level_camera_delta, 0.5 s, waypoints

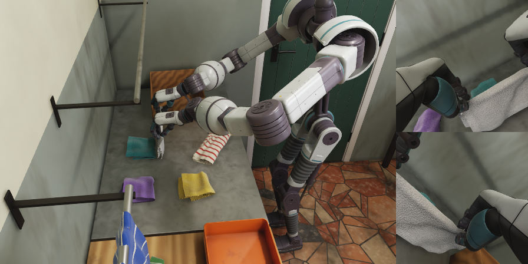R -203 962 1464, -33 89 31, -95 -31 -11, 1, tips 21 43 154, 29 65 155, 6 65 155. L -184 960 1259, -31 94 16, 95 31 3, 0, tips 22 -46 154, 33 -63 155, 6 -62 153. Base. Camera 1913, 0 60 80, 100 1 0

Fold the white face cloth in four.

R505532509498499512499t504528489i500482492m500491495 L507531506490505511500t502475490i496518492m501506497 B500500500
